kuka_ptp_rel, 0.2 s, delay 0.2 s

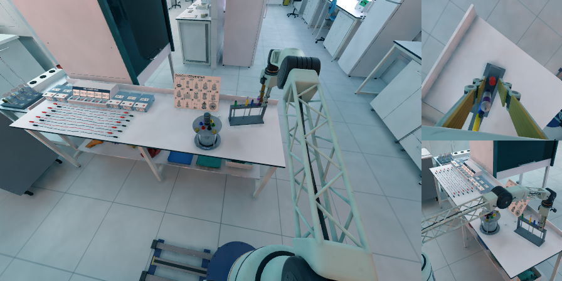R joints 0 77 33 0 69 62, 1130 -2 189, 0 -1 -100, -88 -47 0, 40. Torso joints 321. Base. Camera 55 223 945, 62 11 -78, 18 -98 0

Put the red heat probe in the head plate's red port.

GRIP(1.4)
